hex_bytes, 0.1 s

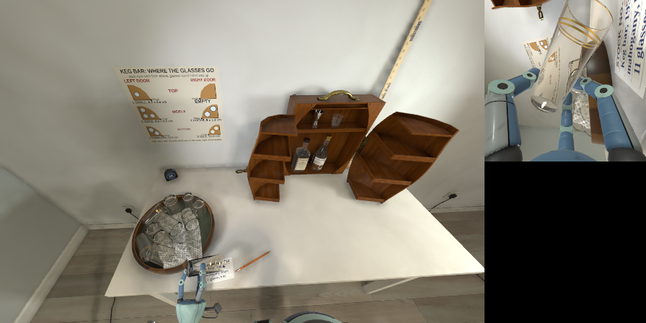R -173 704 172, -3 -21 98, -67 73 14, 43, tips 0 -51 148, 15 12 148, -14 12 150. Base. Head -3 43. Camera 784, 0 68 73, 100 0 0

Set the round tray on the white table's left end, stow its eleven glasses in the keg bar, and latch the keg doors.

8247D97EF7F77F3818CD2800800800800800800800800800800800800800800
